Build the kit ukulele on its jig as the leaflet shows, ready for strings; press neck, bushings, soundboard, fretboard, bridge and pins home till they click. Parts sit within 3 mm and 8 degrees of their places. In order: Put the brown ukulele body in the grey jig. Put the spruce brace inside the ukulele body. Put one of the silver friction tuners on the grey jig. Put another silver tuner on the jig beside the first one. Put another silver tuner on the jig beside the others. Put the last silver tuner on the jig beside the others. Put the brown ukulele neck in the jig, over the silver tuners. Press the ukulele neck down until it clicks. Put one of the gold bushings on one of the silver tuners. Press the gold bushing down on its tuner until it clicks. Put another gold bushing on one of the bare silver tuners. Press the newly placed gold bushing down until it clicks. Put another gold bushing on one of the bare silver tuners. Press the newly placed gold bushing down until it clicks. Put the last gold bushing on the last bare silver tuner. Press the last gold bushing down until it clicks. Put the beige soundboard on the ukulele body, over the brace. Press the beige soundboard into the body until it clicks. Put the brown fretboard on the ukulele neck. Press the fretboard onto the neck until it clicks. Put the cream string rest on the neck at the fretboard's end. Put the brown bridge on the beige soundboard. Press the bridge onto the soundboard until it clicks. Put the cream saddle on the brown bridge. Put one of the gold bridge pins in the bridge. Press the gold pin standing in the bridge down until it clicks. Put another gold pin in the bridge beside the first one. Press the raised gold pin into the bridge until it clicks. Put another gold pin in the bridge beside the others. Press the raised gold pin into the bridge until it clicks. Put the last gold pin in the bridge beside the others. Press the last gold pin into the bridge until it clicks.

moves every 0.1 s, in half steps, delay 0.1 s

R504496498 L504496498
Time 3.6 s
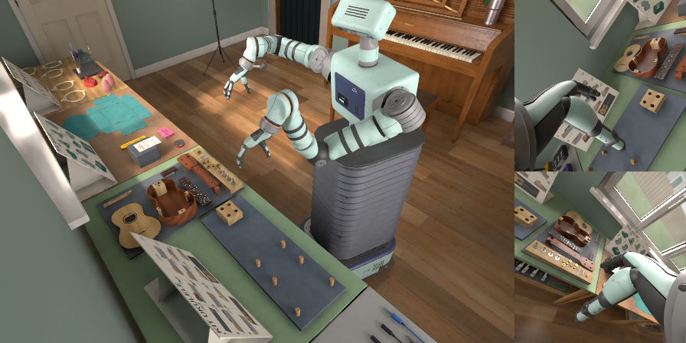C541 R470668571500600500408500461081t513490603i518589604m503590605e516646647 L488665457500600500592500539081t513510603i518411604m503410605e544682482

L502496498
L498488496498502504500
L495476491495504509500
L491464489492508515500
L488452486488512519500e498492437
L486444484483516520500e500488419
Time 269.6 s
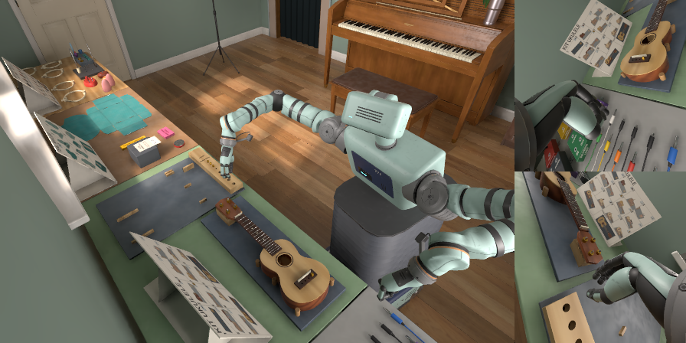C541 R457719505500600499463500407018t513524605i520554605m505555605e513683580 L569699356500600500598500519000t518463568i515459605m505463562e664646374

R446498594502512500500
R448502594502512500500
R451508591502512500500
R454528583502510500500
R461544572502508500500
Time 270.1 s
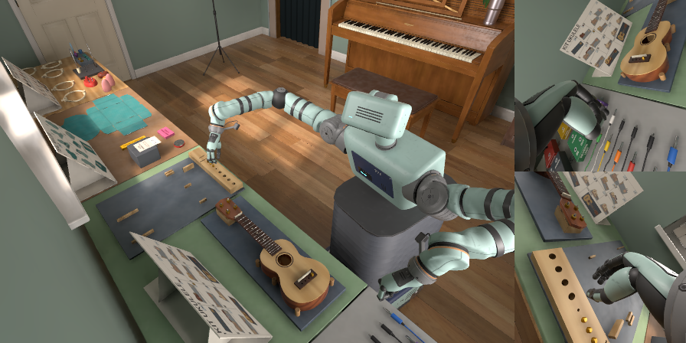C541 R441721530500600499453499412018t513524605i520554605m505555605e516682583 L569699356500600500598500519000t518463568i515459605m505463562e664646374

R473546553502506500500
R484536532502506500500
R494520515
hold
hold
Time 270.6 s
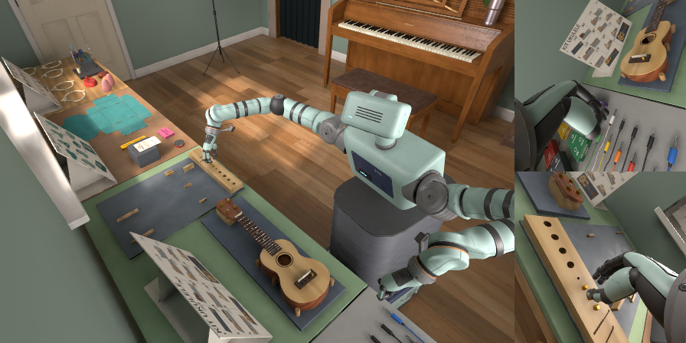C541 R435730541501600500449500414018t513524605i520554605m505555605e515689582 L569699356500600500598500519000t518463568i515459605m505463562e664646374

hold
R502496500
hold
R504504498
R506518497500500502500
R506526497
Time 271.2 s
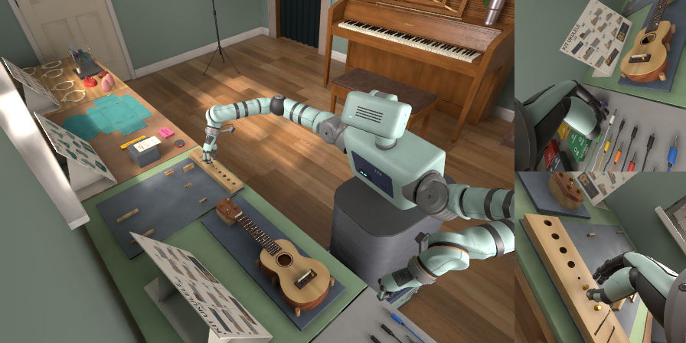C541 R435732540500600500449500414018t513524605i520554605m505555605e515690582 L569699356500600500598500519000t518463568i515459605m505463562e664646374

R504526498
R502516500
R504504500
hold
hold
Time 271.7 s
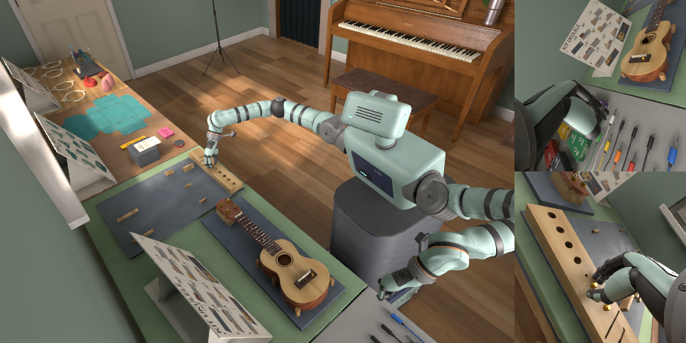C541 R436737540500600500449500414018t513524605i520554605m505555605e515693582 L569699356501600500598499519000t518463568i515459605m505463562e664646374

R502496500
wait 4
R506496499
hold
hold
hold
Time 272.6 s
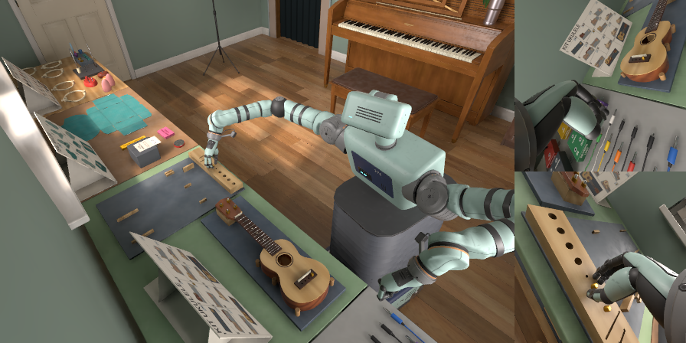C541 R436737540500600500449500414018t513524605i520554605m505555605e515693583 L569699356500600500598500519000t518463568i515459605m505463562e664646374

R502498502t500506500i500496500m500495500
hold
Rt500506500i500495500m500495500
Rt500506500i500495500m500495500
Rt500506500i500495500m500495500
Rt500503500i500495500m500497500
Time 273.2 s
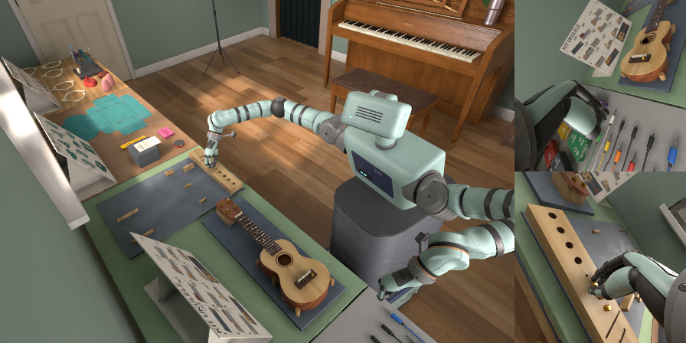C541 R436737540500600500449500414006t513531605i520549605m506549606e515693583 L569699356500600500598500519000t518463568i515459605m505463562e664646374

Rt500501499i500495500m500500499
Rt500506499i500498500m500497499
Rt500510497i499498499m500495498
Rt500509498i499500499
Ri499499499
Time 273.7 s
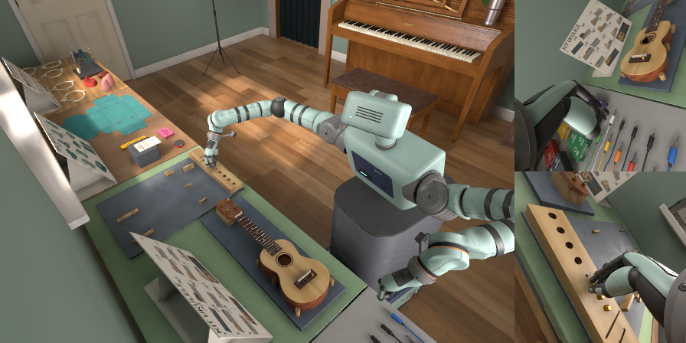C541 R436737540500600500449500414002t513532605i520546606m506548606e515693583 L569699356500600500598500519000t518463568i515459605m505463562e664646374

hold
Rm499496498
hold
R504494500
R504482500
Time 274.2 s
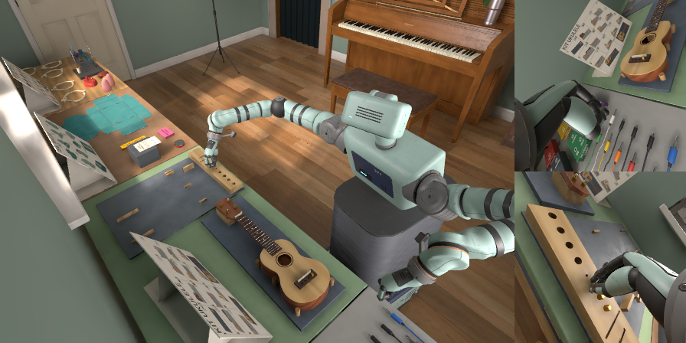C541 R436737540500600500449500414002t513533605i520547606m505548606e515693583 L569699356500600500598500519000t518463568i515459605m505463562e664646374

R504466498
R509448489500498500500
R519436476500496500500
R532432454500494500500
R542438433500492500500
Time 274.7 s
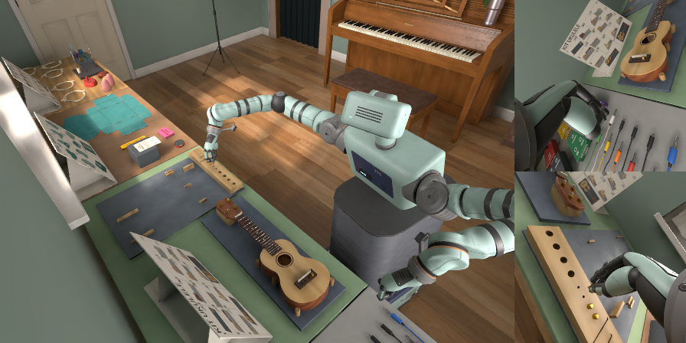C541 R438725536500600500451500413002t513533605i520547606m505548606e516687583 L569699356501600500598499519000t518463568i515459605m505463562e664646374

R552460420500490500500i500497499m500495498
R557482410498488500500t500508497
R560494407498486500500i499496499m500494498
R560496407498488500500
R558496406498488498500
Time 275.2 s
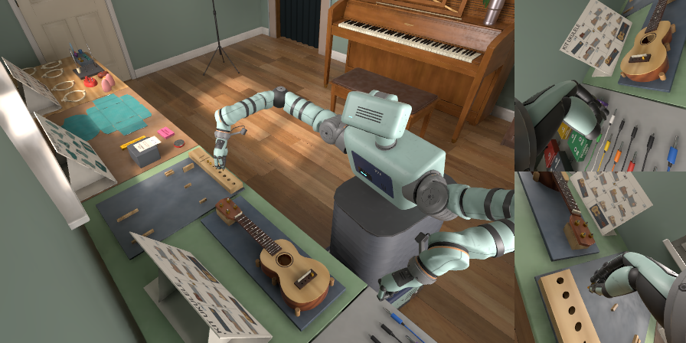C541 R452718512499600501460500408002t513533605i520546606m505548606e516680582 L569699356501600500598499519000t518463568i515459605m505463562e664646374

R558496406498488498500
R558496404498488500500
R558496404498486500500
R558498404498486500500
R558498404498488500500
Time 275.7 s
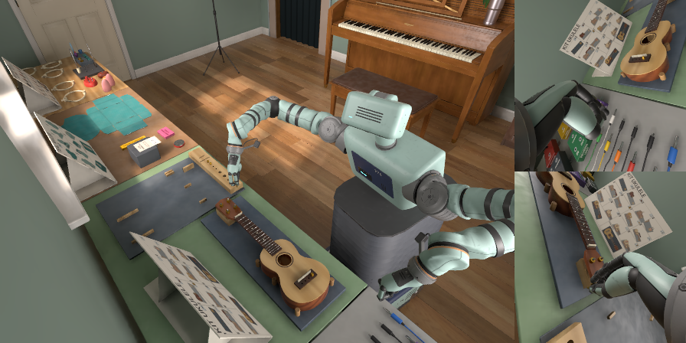C541 R468718486500600501471501404002t513532605i520546606m505548606e507687574 L569699356501600500598499519000t518463568i515459605m505463562e664646374

R558496406498488500500
R560496407498488500500
R560496405498488500500
R558496406498488500500
R558496406498488500500
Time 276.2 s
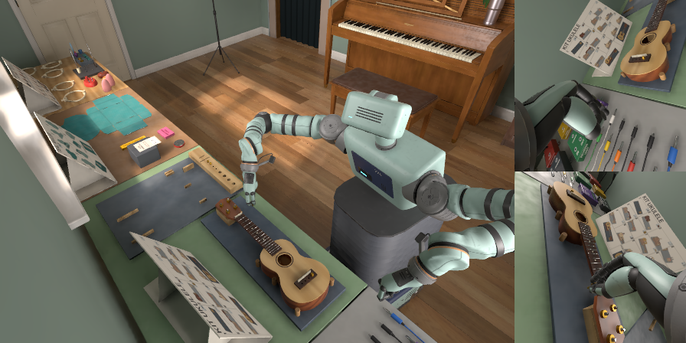C541 R484718460500600501482501402002t513532605i520546606m505548606e496694555 L569699356501600500598499519000t518463568i515459605m505463562e664646374

R557498408498488502500
R556498408498488502500e484520399
R556496406498488500500
R557496408498488500500
R557496408498488500500
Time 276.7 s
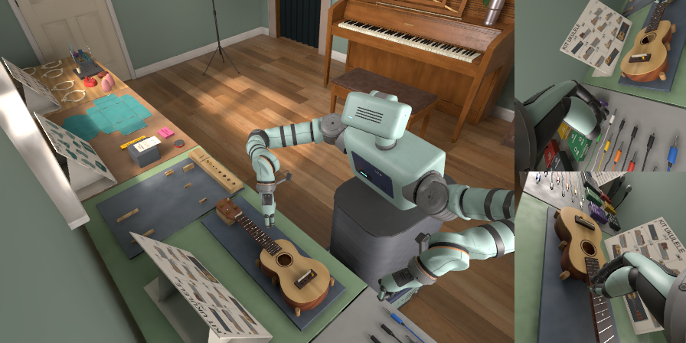C541 R499718433500600501493501400002t513532605i520546606m505548606e490698528 L569699356501600500598499519000t518463568i515459605m505463562e664646374

R556498408498488500500
R556498408498488500500
R556498408498488500500
R555498410498488500500
R553498412498488500500e541506408
